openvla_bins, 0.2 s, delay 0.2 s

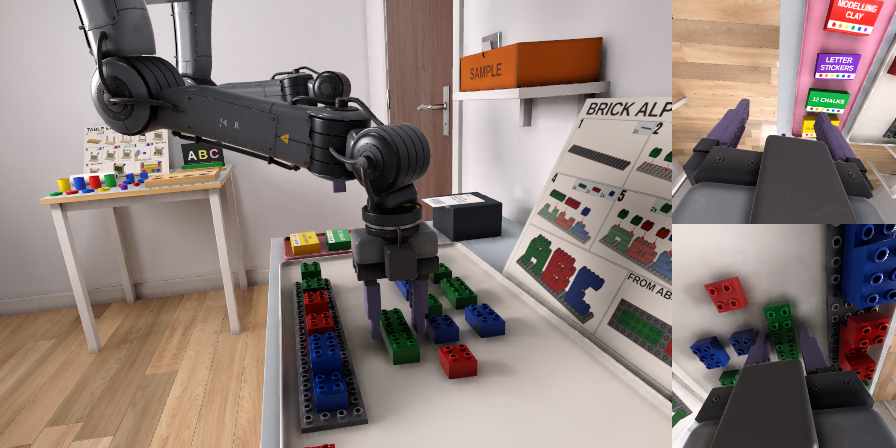R 76 125 526, 7 96 28, -99 10 -6, 44. L 7 -96 973, 7 96 28, 0 28 -96, 94. Base. Camera 1062, -7 -96 -28

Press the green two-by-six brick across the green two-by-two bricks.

128 128 128 128 128 128 44 128 128 128 128 128 128 255 128 128 128
